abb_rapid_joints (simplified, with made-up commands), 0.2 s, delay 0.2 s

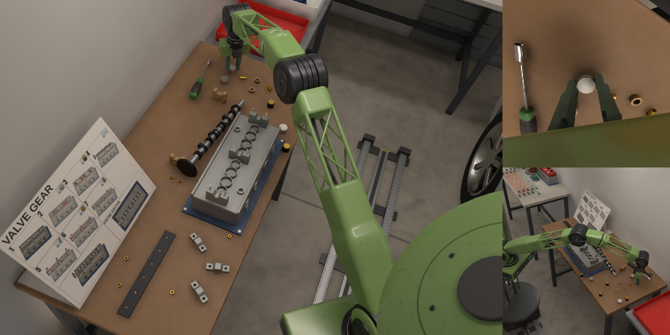R joints -6 61 49 0 70 6, 1130 115 16, 0 0 -100, 0 -100 0, 30. Torso joints 548. Base. Camera -128 548 1205, 53 -25 -81, -29 -95 11
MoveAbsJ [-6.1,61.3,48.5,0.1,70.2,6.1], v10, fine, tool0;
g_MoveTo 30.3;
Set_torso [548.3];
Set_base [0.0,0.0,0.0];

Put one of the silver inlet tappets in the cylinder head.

MoveAbsJ [-6.3,59.1,50.4,0.1,70.5,7.2], v150, fine, tool0;
g_MoveTo 19.3;
Set_base [0.1,0.0,0.0];
